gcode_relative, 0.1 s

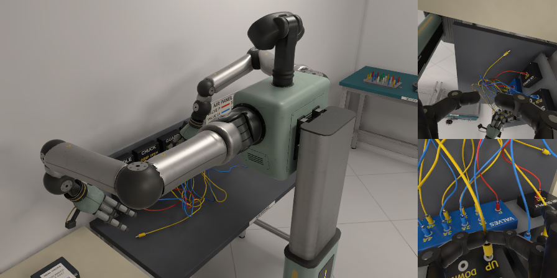R 528 -10 241, 28 26 -92, 2 96 28, 0, tips 0 -11 129, 23 79 145, 0 5 131, -23 79 145. L 345 499 330, 8 -55 -83, 99 15 0, 17, tips 0 18 128, 23 -100 131, 0 -16 131, -23 -100 131. Base. Camera -517 976 1077, 59 -65 -47, -75 -66 -2

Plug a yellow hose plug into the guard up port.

T1 G91 G1 X7.5 Y1.0 Z-5.4 A0.1 B0.0 C0.1 S0.0
T1 M100 (thumb) 0.0 1.0 -0.5
T1 M100 (middle) 0.0 -1.0 -1.0
T2 G91 G1 X0.0 Y0.0 Z0.0 A0.0 B0.0 C0.0 S17.1
